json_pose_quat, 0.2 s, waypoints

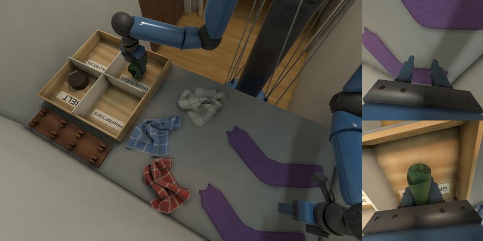R 240 -539 67, 0 0 -100, 12 99 0, 28. L 592 161 106, 2 -18 -98, -16 97 -18, 40. Base. Camera 660 -139 731, -33 -17 -93, -36 93 -4
{"right": {"position": [0.240, -0.539, 0.067], "rotation": [0.002, 0.058, 0.998, -0.001], "gripper": 0.028}, "left": {"position": [0.592, 0.161, 0.106], "rotation": [0.005, -0.082, 0.993, -0.089], "gripper": 0.040}, "base": [0.000, 0.000, 0.000]}

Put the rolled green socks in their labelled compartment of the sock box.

{"right": {"position": [0.239, -0.539, 0.067], "rotation": [0.001, 0.059, 0.998, 0.000], "gripper": 0.026}, "base": [0.000, 0.000, 0.001]}
